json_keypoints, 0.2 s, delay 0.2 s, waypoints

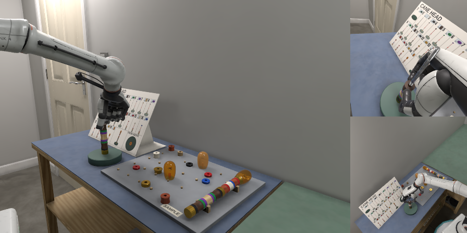R 518 285 139, -23 15 -96, 59 81 -2, 11, tips 25 43 154, 25 87 156, 9 64 89, -15 61 79, -31 59 72. Base. Camera 220 -689 429, 54 80 -24, 83 -56 0
{"arm": {"points": [545.6, 267.9, 254.9, 508.7, 272.9, 139.8, 527.1, 297.8, 139.1], "thumb": [24.6, 42.9, 154.1], "index": [25.0, 86.6, 156.3], "middle": [9.3, 63.7, 89.0], "ring": [-14.6, 60.7, 79.1], "little": [-31.2, 59.3, 72.1]}, "base": [0.0, 0.0, 0.000]}

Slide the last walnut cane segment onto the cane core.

{"arm": {"points": [544.4, 267.4, 255.4, 508.8, 271.8, 139.7, 528.5, 298.6, 139.4], "thumb": [24.6, 41.7, 154.1], "index": [25.0, 88.9, 156.5], "middle": [9.3, 64.0, 89.8], "ring": [-14.9, 61.2, 78.7], "little": [-30.3, 58.7, 72.2]}, "base": [0.5, -0.6, 0.000]}
